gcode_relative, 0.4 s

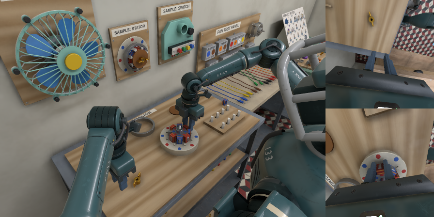R 463 -52 64, 0 0 -100, -100 0 0, 21. L 370 328 158, 0 0 -100, -100 -1 0, 24. Base. Camera 39 463 642, 60 -54 -59, -67 -74 -1

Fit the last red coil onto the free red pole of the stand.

T1 G91 G1 X0.0 Y0.0 Z0.0 A0.0 B0.0 C0.0 S36.2
